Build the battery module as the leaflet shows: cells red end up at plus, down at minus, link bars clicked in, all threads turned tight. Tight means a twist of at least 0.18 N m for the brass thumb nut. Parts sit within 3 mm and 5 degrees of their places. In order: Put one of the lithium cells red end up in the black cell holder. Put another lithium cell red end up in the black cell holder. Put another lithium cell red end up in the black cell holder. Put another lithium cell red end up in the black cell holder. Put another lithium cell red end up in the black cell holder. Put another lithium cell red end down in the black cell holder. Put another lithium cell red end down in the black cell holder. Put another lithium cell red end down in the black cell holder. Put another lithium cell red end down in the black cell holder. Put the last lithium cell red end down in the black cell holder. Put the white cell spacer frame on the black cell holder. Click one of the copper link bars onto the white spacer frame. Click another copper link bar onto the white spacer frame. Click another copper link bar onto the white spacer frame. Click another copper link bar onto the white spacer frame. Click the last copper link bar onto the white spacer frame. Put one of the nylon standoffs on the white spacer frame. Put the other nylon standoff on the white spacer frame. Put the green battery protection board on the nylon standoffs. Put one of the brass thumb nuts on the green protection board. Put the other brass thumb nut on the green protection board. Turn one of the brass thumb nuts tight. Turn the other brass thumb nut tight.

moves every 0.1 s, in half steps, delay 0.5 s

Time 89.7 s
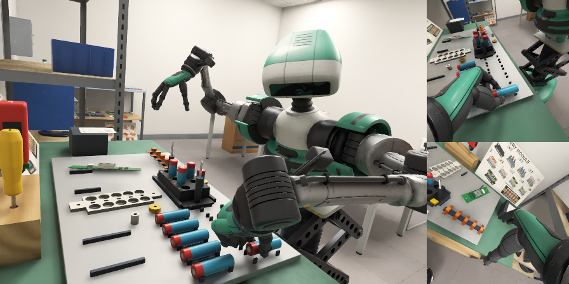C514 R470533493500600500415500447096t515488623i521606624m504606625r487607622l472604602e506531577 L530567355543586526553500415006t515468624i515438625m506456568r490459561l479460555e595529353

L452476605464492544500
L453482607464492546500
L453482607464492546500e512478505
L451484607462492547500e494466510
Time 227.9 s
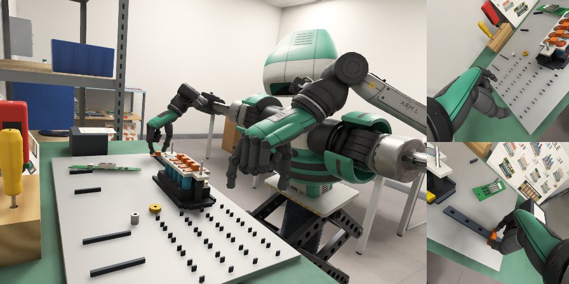C514 R463568475501600500416500445013t515527624i515567626m507543574r490540566l478539560e500534572 L526543360501600499598499520053t516499625i515407625m506457574r490459566l478461559e628527354

hold
Rt500505500i501493500
Rt500505500i501492499
Rt500505500i501493500
Rt500501500i501496500
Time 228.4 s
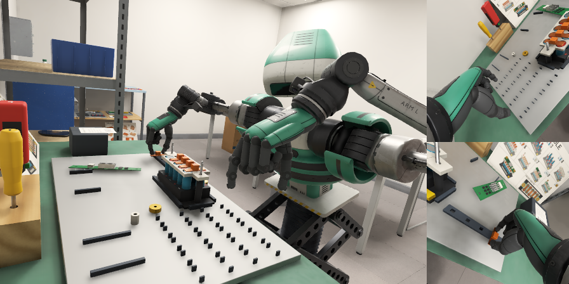C514 R463569475500600500416500445012t515527624i515566626m507543574r490540566l478539560e500534572 L526543360501600499598499520053t516499625i515407625m506457574r490459566l478461559e628527354

Rt500505498i501494498m500500499
Rt501509497i502490496m500500497r500500497l501501498
Rt501513496i502487495
Rm500500497r500500497l501501497
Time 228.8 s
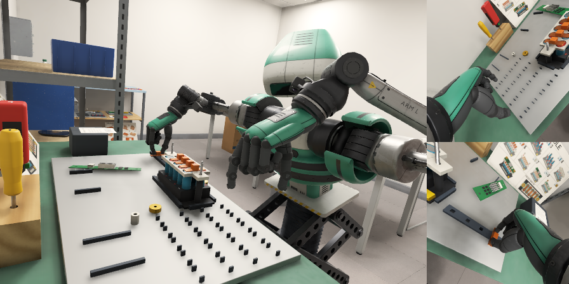C514 R463569475500600500416500445005t515532625i515560626m507543574r490540566l478539560e500534572 L526543360501600499598499520053t516499625i515407625m506457574r490459566l478461559e628527354

Rt501513496m500500497r500500497l501500497
R502500500501500498500m500500497r500500497
R502494501m500500497r500500497l500500498
R502486501m500500497r500500497l500500498
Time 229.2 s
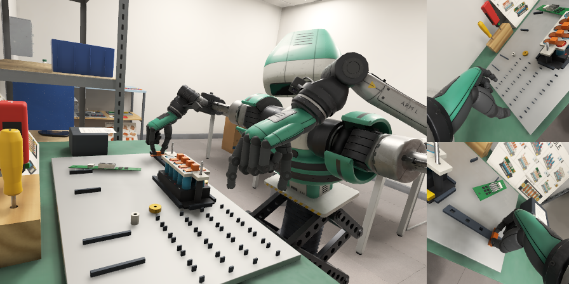C514 R463569475500600500416500445004t515532624i516559626m507544572r490540564l479539558e500534572 L526543360501600499598499520053t516499625i515407625m506457574r490459566l478461559e628527354

R503474497
R509462485i502487496m500500497r500501497l500501498
R514454466
R524450440m500500497l500501498
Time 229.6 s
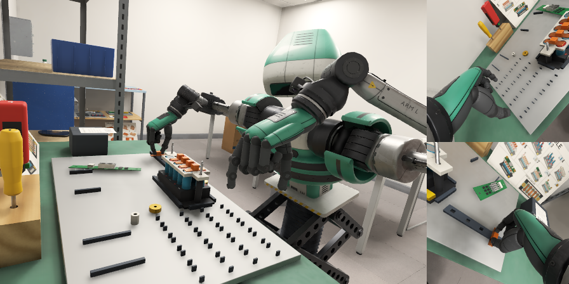C514 R463569475501600500416501445003t515533624i516559626m507544568r490540561l479540555e500534572 L526543360501600499598499520053t516499625i515407625m506457574r490459566l478461559e628527354

R533448419
R541446407m500501498r499501499l500501499e443460403
R543442401500500502500e449454395
R545440400e459454387
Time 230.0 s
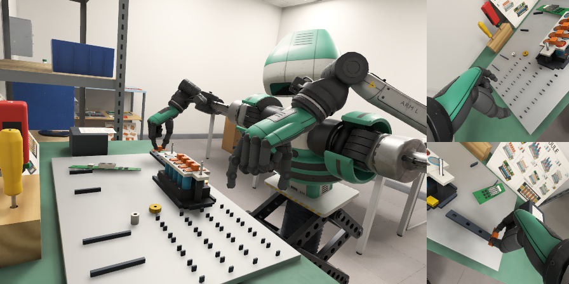C514 R465561472501600500416501445003t515533624i516559626m507544565r490541558l479540553e496532568 L526543360501600499598499520053t516499625i515407625m506457574r490459566l478461559e628527354

R545444400r500502499e471456386
R544446402e485456390
R539470418e494468411
R529512443e498488443
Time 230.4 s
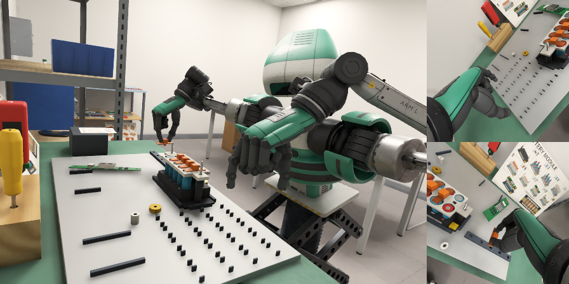C514 R473549453501600501416501445004t515533624i516559626m507545563r490542556l478541551e484524548 L526543360501600499598499520053t516499625i515407625m506457574r490459566l478461559e628527354

R515542467
R505550486
R500540498
R500524502
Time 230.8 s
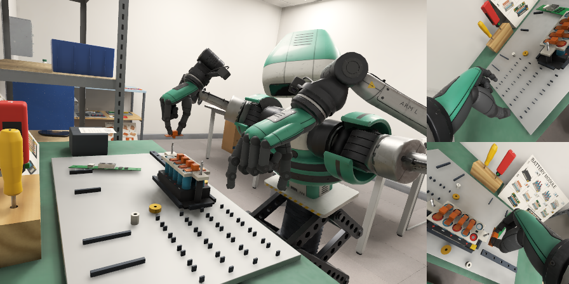C514 R482539432501600501416501445004t515533624i516559626m507545563r490543556l478542551e480515525 L526543360501600499598499520053t516499624i515407625m506457574r490459566l478461559e628527354

R500510502
R500506502
hold
hold
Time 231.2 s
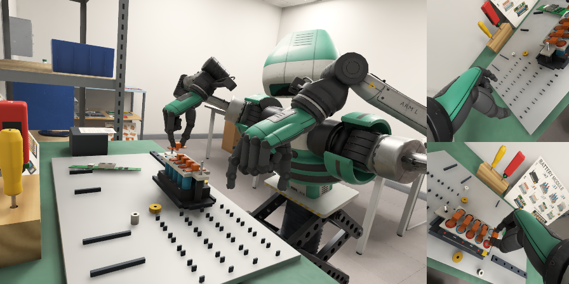C514 R484549428501600501416501445004t515533624i516559626m507545563r490543556l478542551e479518521 L526543360501600499598499520053t516499625i515407625m506457574r490459566l478461559e628527354

hold
R500500500498500500500
R498500500496502499500
R499502502496504499500
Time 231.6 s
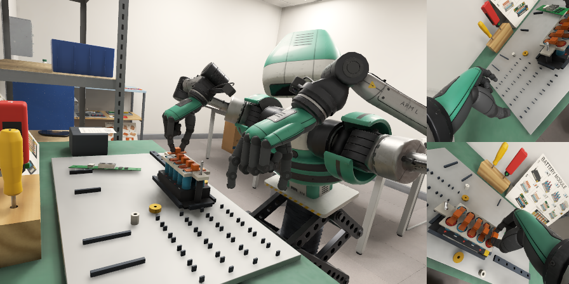C514 R484550428501600501416501445004t515533624i516559626m507545563r490543556l478542551e479519522 L526543360501600499598499520053t516499625i515407625m506457574r490459566l478461559e628527354

R500504500
R500504500
R500506500t502512497
R500508500
R500508500
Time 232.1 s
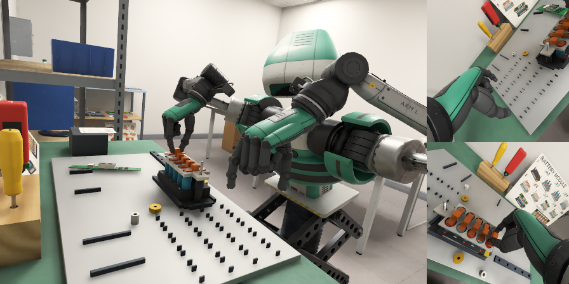C514 R484551428501600498415500447004t515533624i516559626m507545563r490543556l478542551e479520522 L526543360501600499598499520053t516499625i515407625m506457574r490459566l478461559e628527354

R500508502
R500512502
R500516500
R500520500
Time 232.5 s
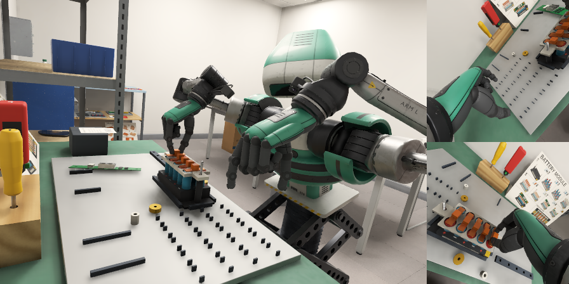C514 R484552428501600498415500447004t515533624i516558626m507545563r490543556l478542551e479520523 L526543360501600499598499520053t516499625i515407625m506457574r490459566l478461559e628527354

R500524500
R500528502
R500532502
R500536500
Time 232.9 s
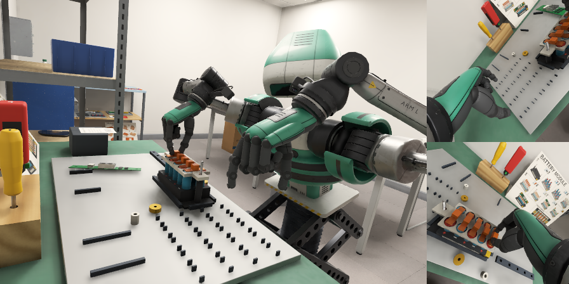C514 R484552428500600497415499447004t515533625i516558626m507545563r490543556l478542551e479521523 L527543360501600499598499520053t516499625i515407625m506457574r490459566l478461559e628527354

R498502499502500500500
L495502497
hold
R500502502
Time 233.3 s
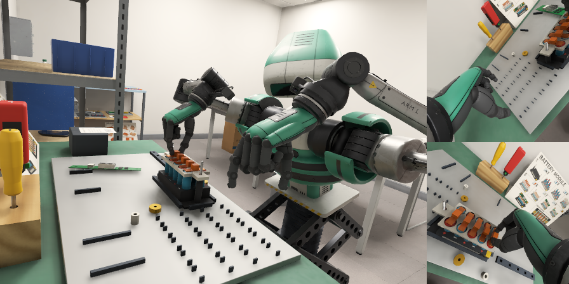C514 R484553428500600496415498447004t515533624i516558626m507545563r490543556l478542551e479521523 L527543360501600499598499520053t516499625i515407625m506457574r490459566l478461559e628527354

hold
L500500500
R500502500501500498500t500510497i501491497
R502502501t500503499i500497499
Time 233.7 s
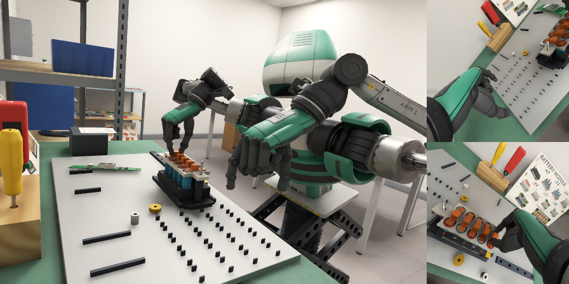C514 R484553428500600497415499447004t515532625i516558626m507545563r490543556l478542551e478521523 L526544360501600499598499520053t516499624i515407625m506457574r490459566l478461559e628527354

Rt500499500i500501500
Rt500498500i500501500
Rt500498500i500502500
Rt501497500i500502500
Rt500495500i499507500m500500502r500499501l500499501
